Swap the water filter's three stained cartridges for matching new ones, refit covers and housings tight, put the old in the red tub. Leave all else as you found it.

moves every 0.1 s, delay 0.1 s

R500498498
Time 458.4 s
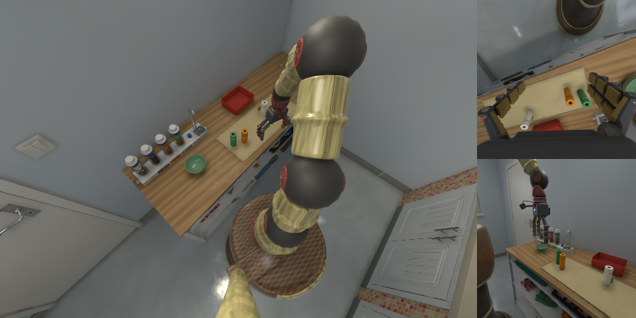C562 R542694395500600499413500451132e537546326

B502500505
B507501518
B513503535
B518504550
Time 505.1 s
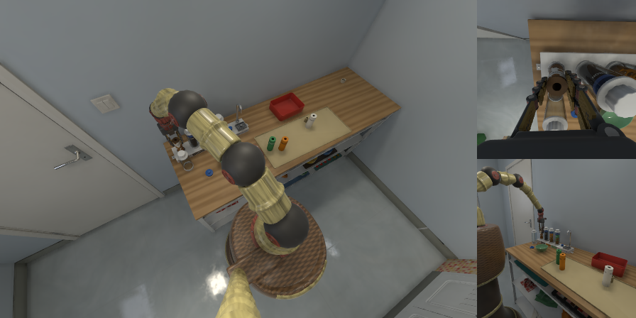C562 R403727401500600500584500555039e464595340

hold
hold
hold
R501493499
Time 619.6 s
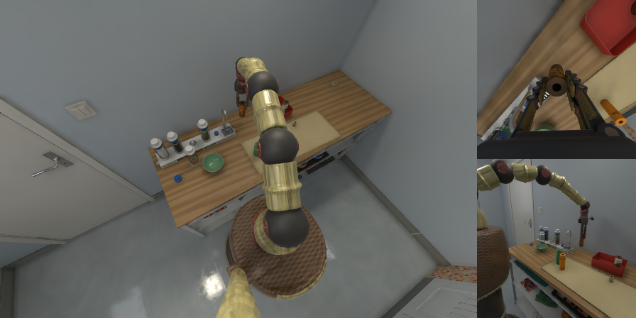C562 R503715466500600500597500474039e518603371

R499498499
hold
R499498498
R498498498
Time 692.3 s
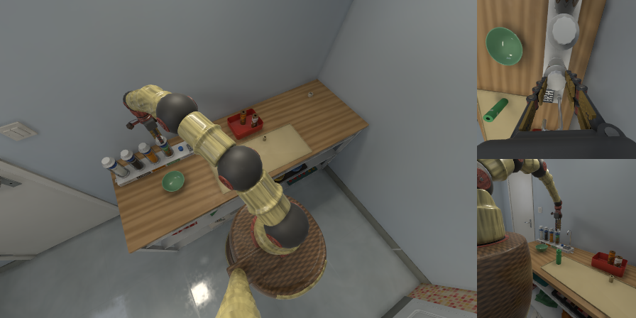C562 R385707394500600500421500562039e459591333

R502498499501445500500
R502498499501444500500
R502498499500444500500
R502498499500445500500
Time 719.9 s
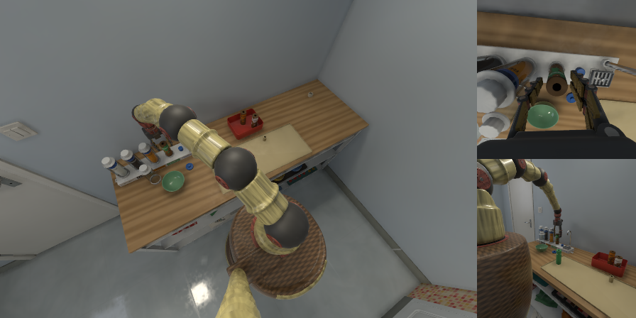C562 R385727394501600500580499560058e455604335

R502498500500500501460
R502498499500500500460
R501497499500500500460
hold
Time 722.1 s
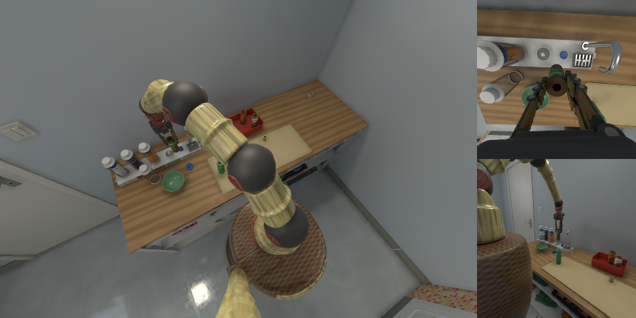C562 R408708390500600501584500554039e472575331

R554501510500508499500
R552503517500509499500
R550503522500509499500
R549503527500509499500
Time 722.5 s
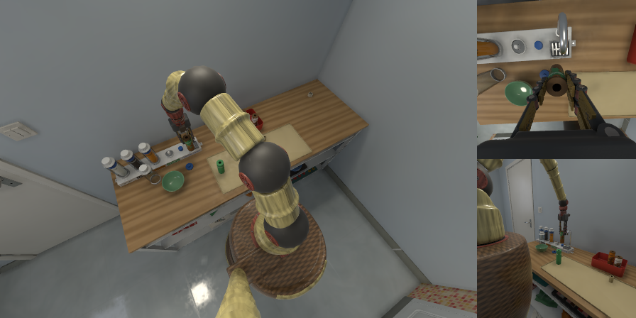C562 R430709396500600500590500544039e482571335

R547504529500509500500
R545503531500509500500
R545503532500509499500
R545502533501510499500
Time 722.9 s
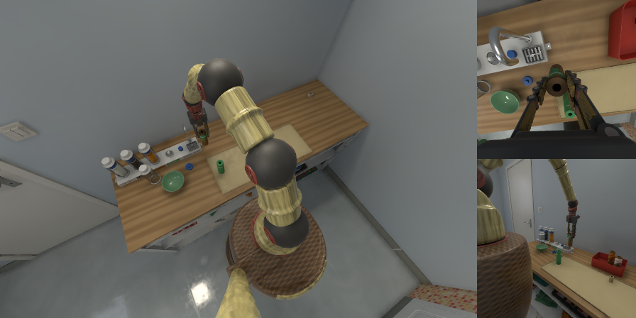C562 R449712409500600499595500531039e492573343

R544502532501510500500
R544501532501509500500
R546501532500509500500
R546500532501509500500
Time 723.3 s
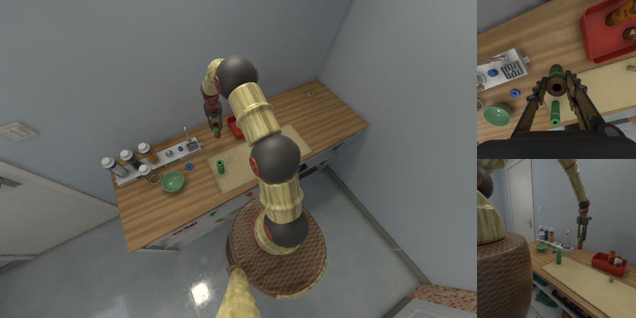C562 R468714423500600499599500517039e501577350

R545500531501508499500
R545500529501508499500
R543500528500508499500
R537499524501507500500
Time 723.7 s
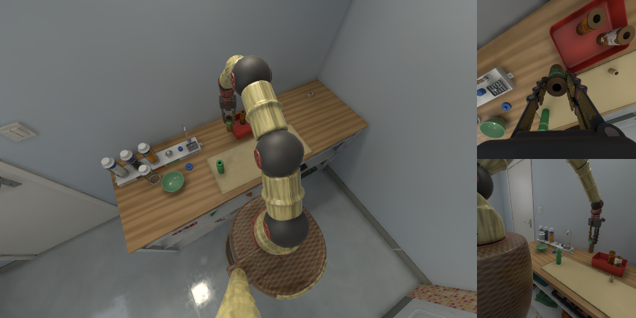C562 R488715437500600500600500504039e511582357

R530499518501505500500
R521498511501504499500
R512497505
R504497501
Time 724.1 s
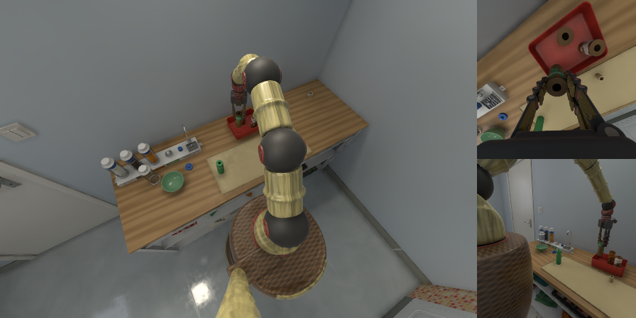C562 R499715444500600500600500497039e516584360

R500498499500500500500
hold
hold
hold
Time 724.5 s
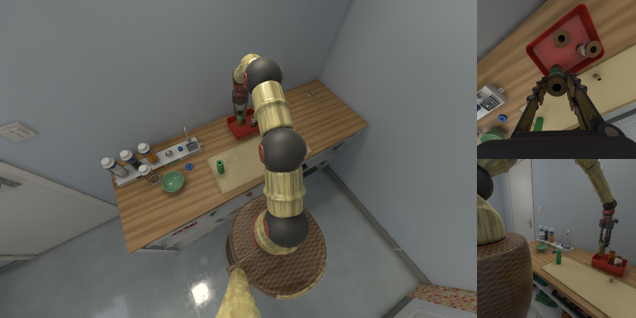C562 R500715445501600500600499497039e516585360

hold
hold
R498497497
hold
hold
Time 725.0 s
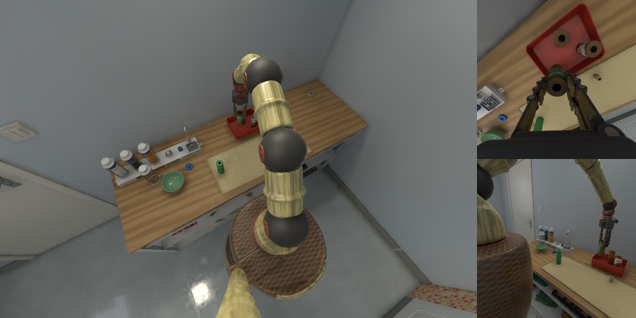C562 R499715445501600500600499497039e516584360

hold
hold
R501503496
R502510494
R503522493
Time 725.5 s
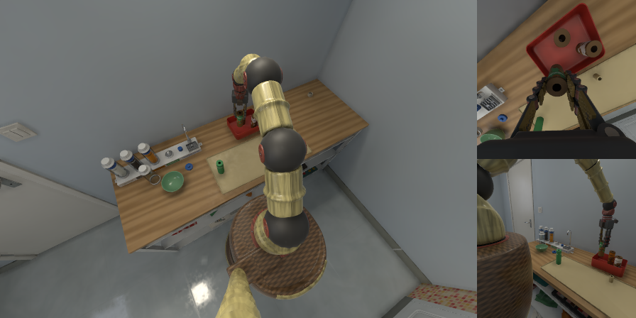C562 R500716444501600500600499497039e516585361

R502531495
R501537496
R500535498
R500526498
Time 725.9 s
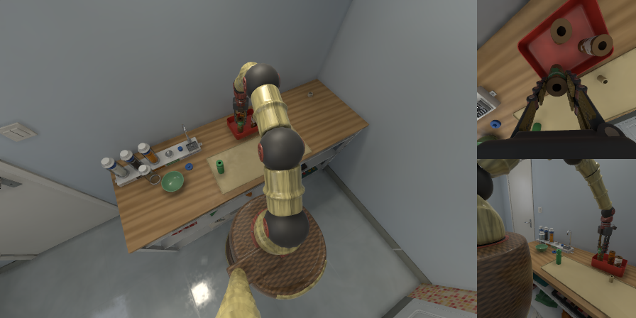C562 R500731443501600499600499497039e515595365

R500514498501500500519
R500504498
hold
hold
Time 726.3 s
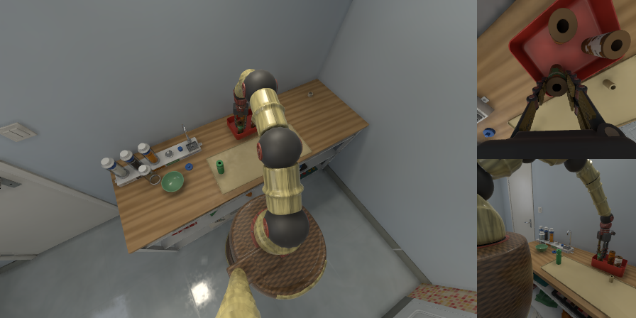C562 R501737443501600500600499497039e515597366

hold
hold
hold
hold
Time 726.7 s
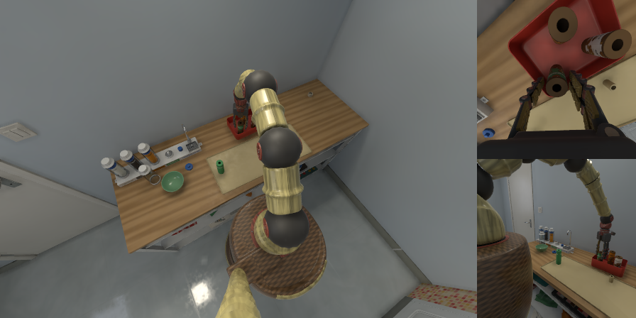C562 R501738443501600500600499497058e515598365

hold
hold
R500493499500500500506
R500486499
R499475499
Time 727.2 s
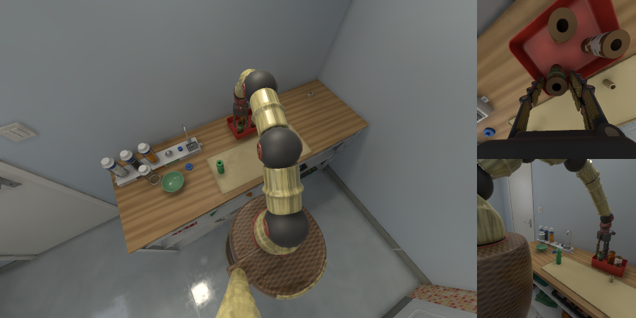C562 R501735443501600500600499497058e516596365

R499468497
R498467495
R496470490
R491475479500498500500
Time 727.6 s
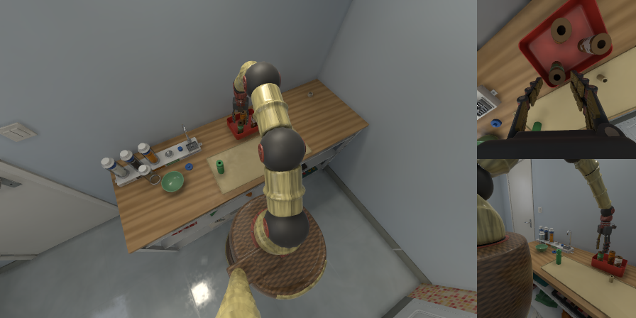C562 R500722441500600500600500497064e516586361

R485479466500496500500
R480487455500495500500
R479495449499495500500
R479501447499495500500
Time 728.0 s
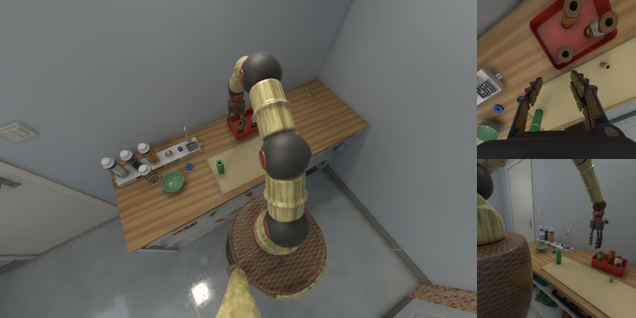C562 R492717424500600501600500503064e512574351

R479504448499494500500
R479504448499493500500
R479504447499493500500
R479503447499493500500
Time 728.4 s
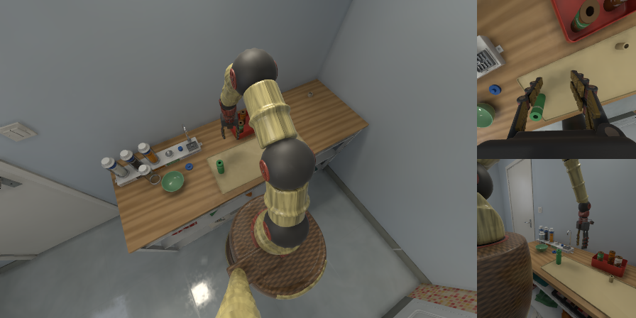C562 R483719401501600501599499513064e506567340

R479503447499492500500
R479502448500491501500
R480502450499491501500
R483501457499492500500
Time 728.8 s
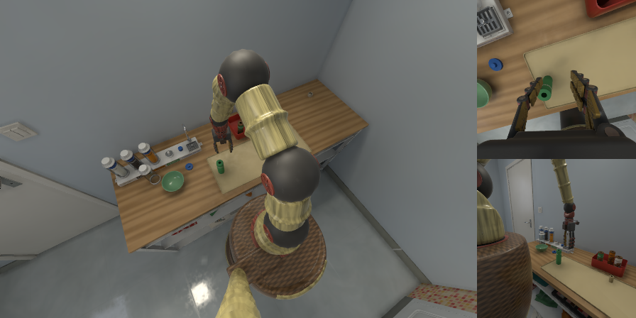C562 R474721379501600501597499526064e500562331

R487501465499493500500
R491500477499496501500
R496500486499498501500
R499499494
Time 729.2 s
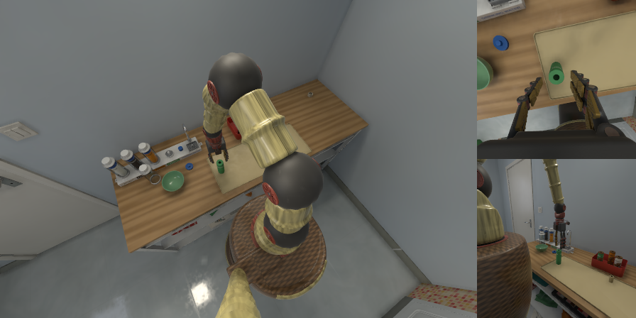C562 R470722368501600501595499533064e497561326

hold
hold
hold
hold
R502498500
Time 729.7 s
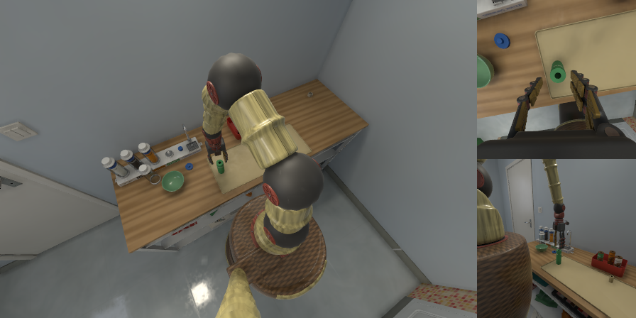C562 R469722368500600500594500533064e497561325

R503498501
hold
R501499500
hold
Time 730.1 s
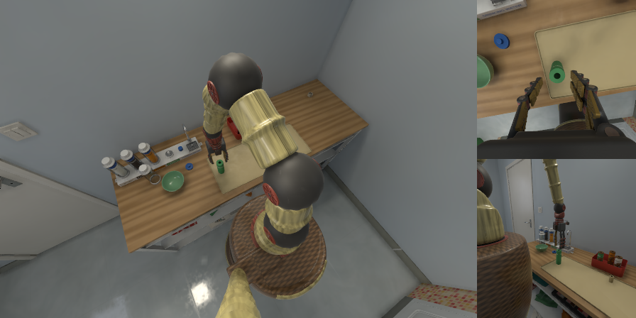C562 R470722368500600500594500533064e497561326

hold
R502502500500499500500
R503507500
R503515500500500500500
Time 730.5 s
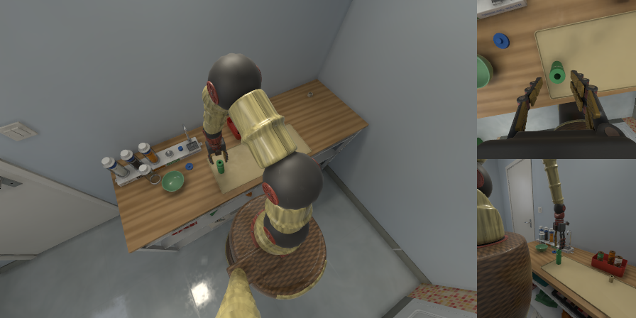C562 R470724368501600500594499534064e497562327

R502521501
R501524500
R501523499
R502517499
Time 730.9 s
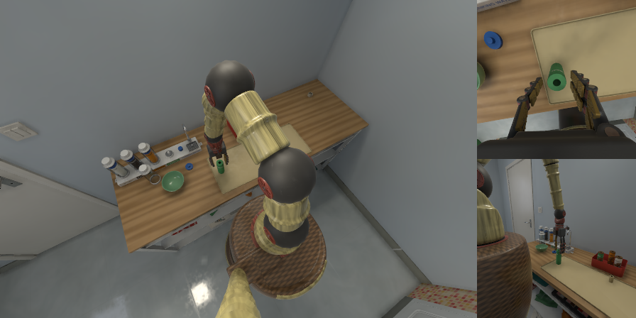C562 R470734368501600500594499533064e494569332

R502510499
hold
hold
R501498500
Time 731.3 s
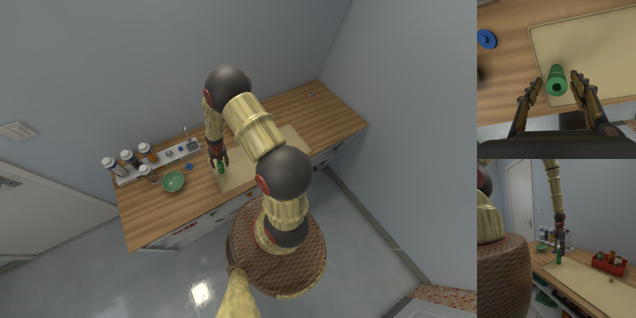C562 R470737368501600500594499533064e493571333

R501499500500500500460
R501499500500500500460
R501499500500500500460
hold
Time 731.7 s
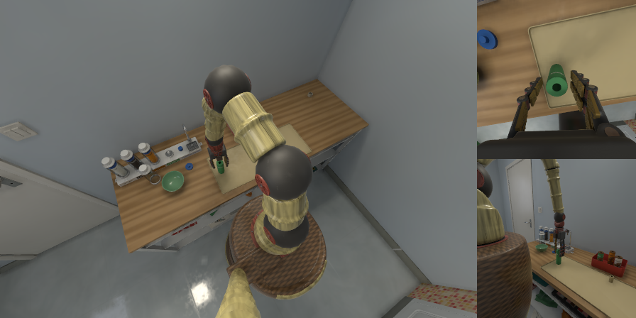C562 R470737368501600500594499533064e493572333

hold
hold
R501498499500500500460
R501498499500500500460
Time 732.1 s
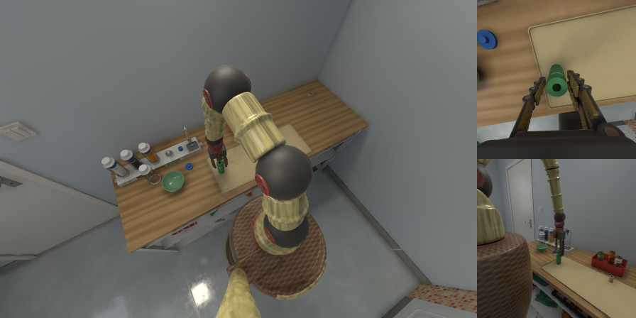C562 R470737368501600500594499533041e493572333

R501498500500500500460
hold
hold
R502498499
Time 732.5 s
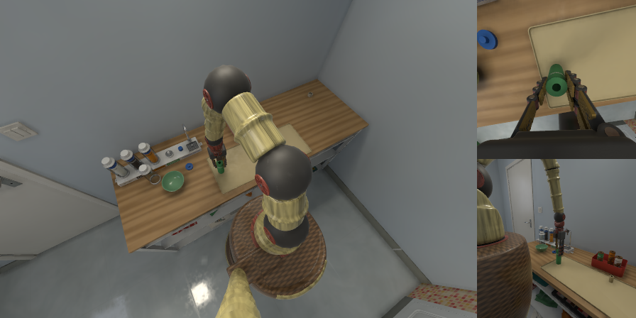C562 R470737368501600500594499533038e493572333

hold
hold
hold
R501494500
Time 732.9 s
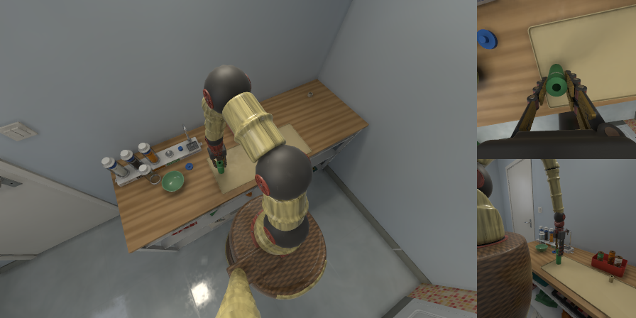C562 R470737368501600500594499533038e493572333

R501487500
R501477499
R501469499
R499466501500499501500
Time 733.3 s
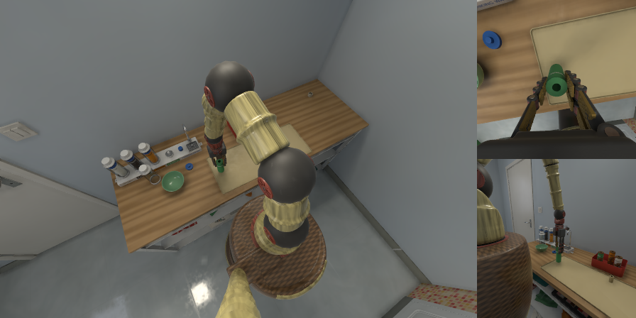C562 R470729368501600500594499533038e495565329

R495468502
R483473505500497500500
R470477509500495499500
R459483513500494500500
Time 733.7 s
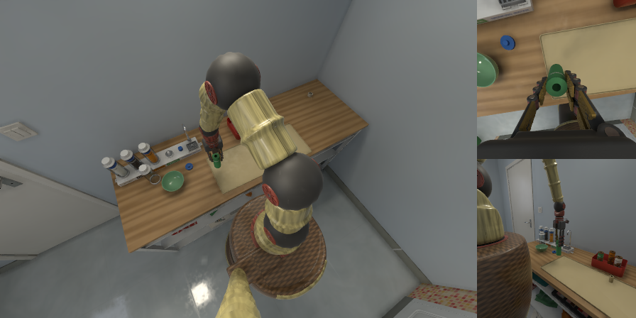C562 R462717371501600500593499538038e494559325

R452488515500493501500
R450493515500493501500
R450496515500493501500
R450499515500494501500
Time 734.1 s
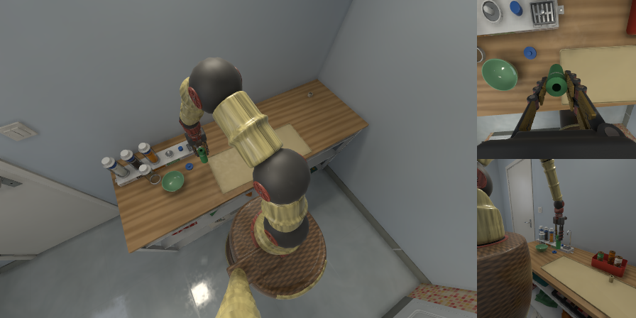C562 R441714377501600500588499547038e485564326

R451500516500495501500
R451500517500495501500
R450500517501495501500
R450500516501495501500
